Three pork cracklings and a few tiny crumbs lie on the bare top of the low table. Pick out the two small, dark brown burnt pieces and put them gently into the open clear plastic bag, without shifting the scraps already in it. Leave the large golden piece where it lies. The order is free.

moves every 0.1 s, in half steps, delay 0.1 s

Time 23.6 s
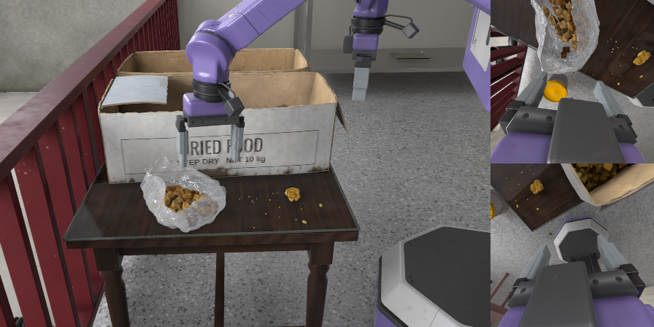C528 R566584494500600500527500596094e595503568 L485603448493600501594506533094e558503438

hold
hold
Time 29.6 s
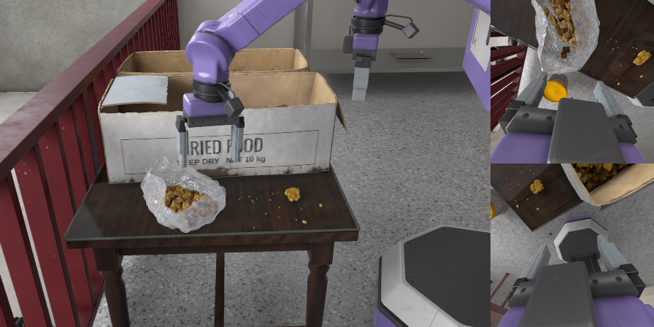C528 R566584494500600500527500596094e595503568 L485603448493600501594506533094e558503438

done
